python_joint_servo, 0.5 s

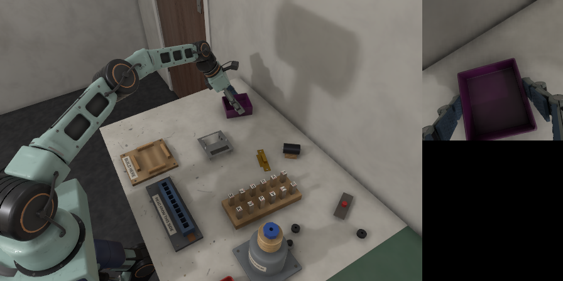R joints -50 79 -36 35 13 51 54, 700 417 40, 48 -10 -87, -23 -97 -1, 97. Torso joints 312. Base. Camera 275 -428 779, 23 66 -71, 92 -39 -6
arm.servo_j([-0.873, 1.385, -0.632, 0.618, 0.232, 0.898, 0.941])
arm.gripper.move(0.097)
torso.move(0.312)
base.move(0.000, 0.000, 0.000)

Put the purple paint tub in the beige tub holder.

arm.servo_j([-0.862, 1.344, -0.606, 0.636, 0.233, 0.912, 0.867])
arm.gripper.move(0.093)
